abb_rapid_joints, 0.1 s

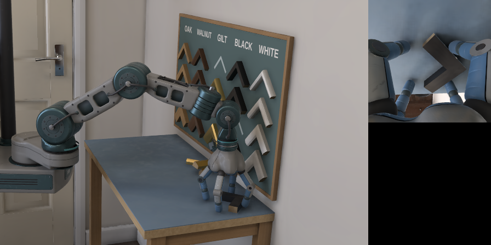R joints 49 -36 49 64 -3 65 16, 667 -234 20, 4 2 -100, 89 -45 3, 100, tips 0 -59 157, 59 0 157, 0 60 157, -59 0 158. Torso joints 461. Base. Camera 406 -1628 641, 9 96 -27, 100 -7 5
MoveAbsJ [49.2,-35.7,49.0,63.5,-3.4,65.2,16.2], vmax, fine, tool0;
g_MoveTo 99.8;
Set_thumb [0.0,-59.2,157.4];
Set_index [58.9,0.0,157.0];
Set_middle [0.0,59.5,157.3];
Set_ring [-59.1,0.0,157.5];
Set_torso [460.9];
Set_base [0.0,0.0,0.0];

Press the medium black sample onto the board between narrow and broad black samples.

MoveAbsJ [50.9,-37.7,46.9,67.2,-2.7,63.7,15.7], vmax, fine, tool0;
g_MoveTo 99.4;
Set_thumb [0.0,-59.4,157.2];
Set_index [58.6,0.0,157.0];
Set_middle [0.0,59.2,157.3];
Set_ring [-58.6,0.0,157.8];
